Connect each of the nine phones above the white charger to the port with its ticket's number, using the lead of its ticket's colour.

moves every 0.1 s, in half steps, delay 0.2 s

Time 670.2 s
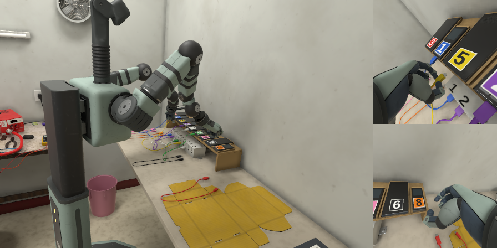C520 R544614528511587549597500477014t514521591i514559592m506536562r492533555e506516476 L489639631512599505536500407002t517472590i519452592m505462553r491464547e449550570

L509498496508498493500
L504500496504500496500
hold
hold
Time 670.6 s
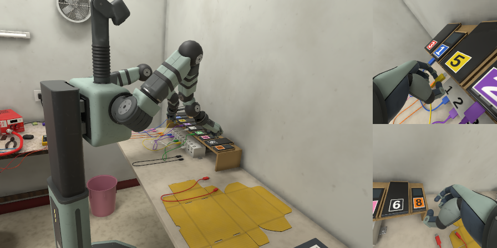C520 R544614528511587549597500477014t514521591i514559592m506536562r492533555e506516476 L492639630517598511538504408002t517472590i519452592m505462553r491464547e450550569

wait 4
L498498499501500498500
L498496499502500496500
L500496500
L502498501
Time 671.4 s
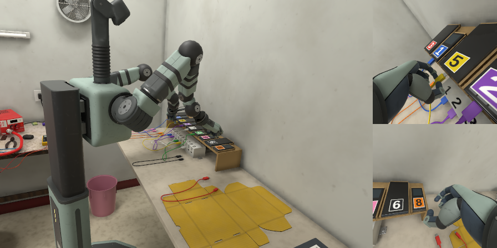C520 R544614528511587549597500477014t514521591i514559592m506536562r492533555e506516476 L492639630518598511538504407002t517472590i519452592m505462553r491464547e450550569

L502498501
L502498501
hold
L499500502
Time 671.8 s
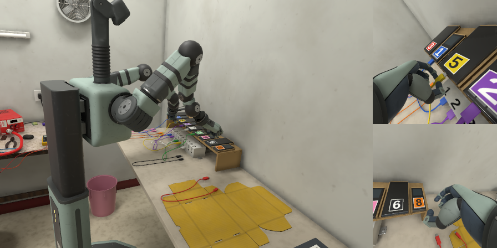C520 R544614528511587549597500477014t514521591i514559592m506536562r492533555e506516476 L493639631519597512538504407002t517472590i519452592m505462553r491464547e450551569

hold
L499500502
L501500503
L502498501
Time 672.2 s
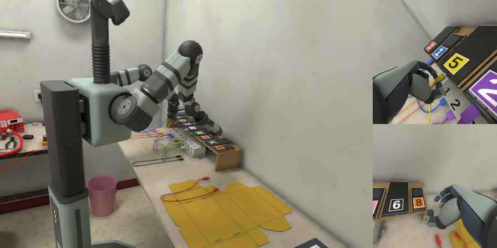C520 R544614528511587549597500477014t514521591i514559592m506536562r492533555e506516476 L493639631519597512538504407002t517472590i519452592m505462553r491464547e450551569

L503496499
L504496500
hold
hold
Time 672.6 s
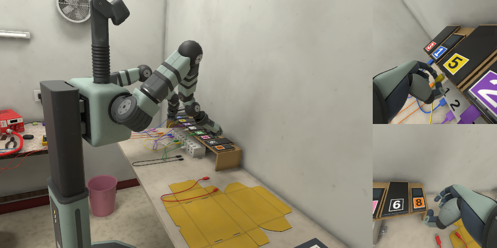C520 R544614528511587549597500477014t514521591i514559592m506536562r492533555e506516476 L493639631519597512538504407002t517472590i519452592m505462553r491464547e450552569

hold
hold
L502494501
L502490501
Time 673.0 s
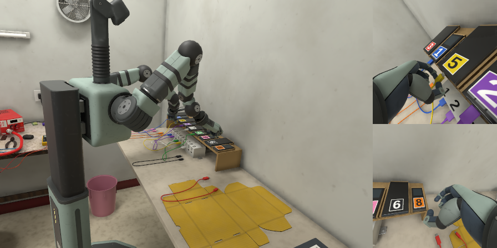C520 R544614528511587549597500477014t514521591i514559592m506536562r492533555e506516476 L493639631519597512538504407002t516472590i519452592m505462553r491464547e450552569

L503490499
L501490498
L501492498
L501494498
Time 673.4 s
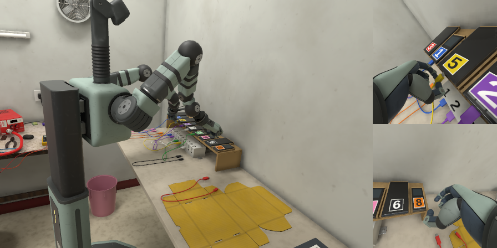C520 R544614528511587549597500477014t514521591i514559592m506536562r492533555e506516476 L493638631519597512538504407002t516472590i519452592m505462553r491464547e450551569

L497496496
L496496496
L493500496
L491502496
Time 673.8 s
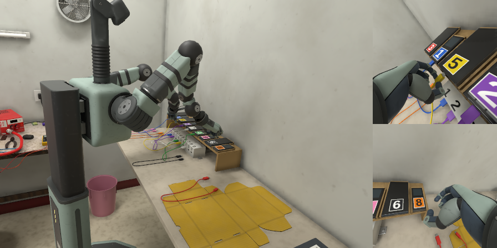C520 R544614528511587549597500477014t514521591i514559592m506536562r492533555e506516476 L494637631519597512538504407002t517472590i519452592m505462553r491464547e450550569

L493502496
L495504497
hold
L496500498
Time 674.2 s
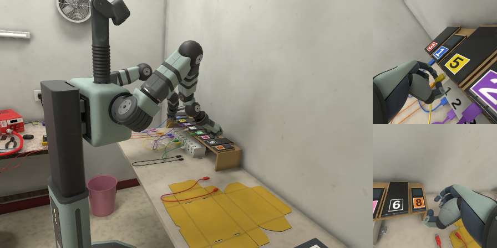C520 R544614528511587549597500477014t514521591i514559592m506536562r492533555e506516476 L493638631519597512537504407002t517472590i519452592m505462553r491464547e449550569

hold
hold
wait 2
L498498499497496505500
L498498499495490511500
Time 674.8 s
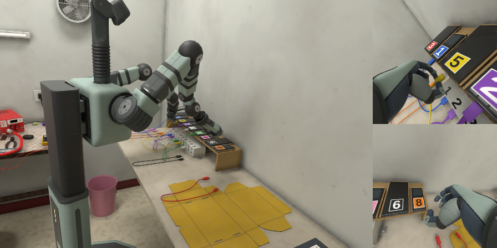C520 R544614528511587549597500477014t514521591i514559592m506536562r492533555e506516476 L492639630519597512538504407002t517472590i519452592m505462553r491464547e449550570

L498500499496488513500
L498500499496488513500
L497500496496488513500
L496498498496488513500
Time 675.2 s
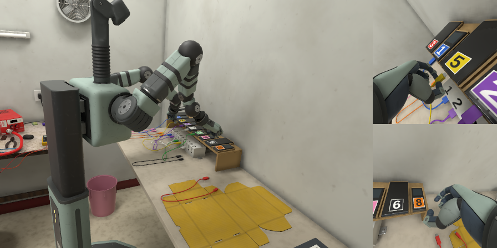C520 R544614528511587549597500477014t514521591i514559592m506536562r492533555e506516476 L492639631512599510543504410002t517472590i519452592m505462553r491464547e452554568

L496498500496486512500
L496500498495488511500
L497500496496494507500
L497498496
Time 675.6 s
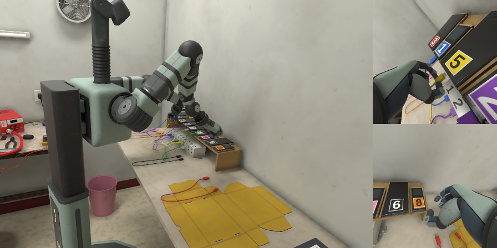C520 R544614528511587549597500477014t514521591i514559592m506536562r492533555e506516476 L492639631501600507551506414002t517472590i519452592m505462553r491464547e456565563

hold
hold
hold
hold
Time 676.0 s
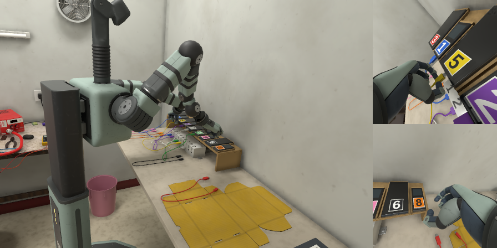C520 R544614528511587549597500477014t514521591i514559592m506536562r492533555e506516476 L492639630498600505553506415002t517472590i519452592m505462553r491464547e457570562

hold
L492498498
hold
L495498497
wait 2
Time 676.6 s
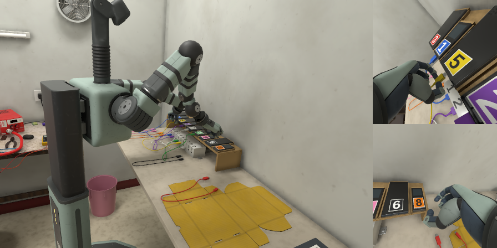C520 R544614528511587549597500477014t514521591i514559592m506536562r492533555e506516476 L492639630498600506553506415002t517472590i519452592m505462553r491464547e457570562

hold
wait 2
L495496497496498500500
L496496498493498501500
L498498499495498502500
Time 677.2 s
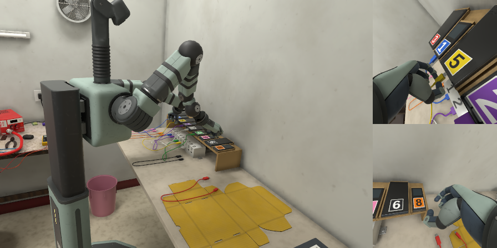C520 R544614528511587549597500477014t514521591i514559592m506536562r492533555e506516476 L492639630498600506553506415002t517472590i519452592m505462553r491464547e457570562

hold
L497498496
L498496499
L498498499
